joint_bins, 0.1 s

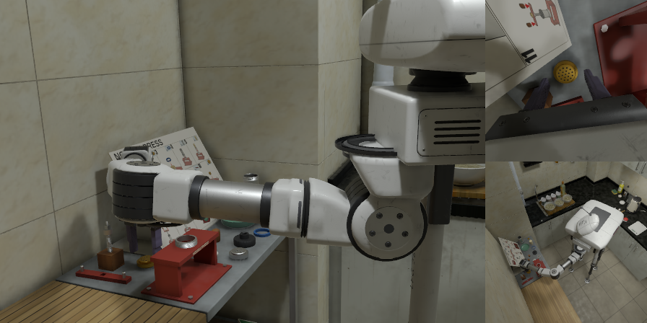R joints 4 95 96 76 84 85 40, 696 -408 42, 0 -1 -100, -87 50 -1, 65. Torso joints 547. Base. Camera 408 644 501, 4 -97 -23, -100 -3 -4

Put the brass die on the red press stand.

128 126 130 128 130 126 128 152 128 128 128 128
